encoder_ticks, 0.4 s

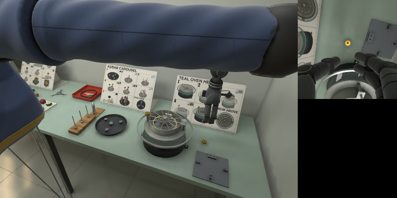R joints 91 80 -107 94 -75 0 -88, 605 -725 184, -1 2 -100, -98 -19 1, 31, tips 0 -27 177, 15 26 178, -15 26 178. Torso joints 924. Base. Camera -155 -699 725, 79 31 -53, 37 -93 0
3088,2964,834,3116,1195,2048,1050,31,0,-27,177,15,26,178,-15,26,178,924,0,0,2048

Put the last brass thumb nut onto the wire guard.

3087,2937,728,3072,1308,2053,683,31,0,-28,177,15,26,178,-15,27,178,921,0,0,2048
